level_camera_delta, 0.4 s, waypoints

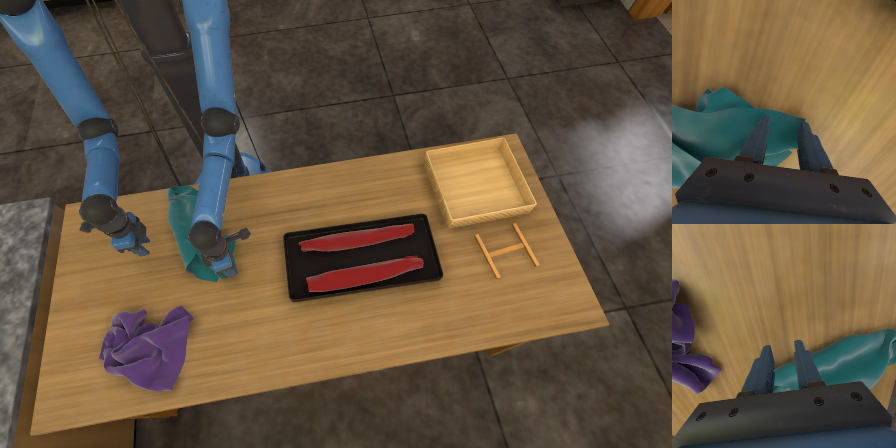R -581 1019 434, 0 100 0, -19 0 98, 30. L -345 1094 398, 0 100 0, 38 0 -93, 40. Base. Camera 1121, -2 90 44, 100 2 0

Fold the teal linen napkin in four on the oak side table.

R500500500 L500512500500499500500 B500500500
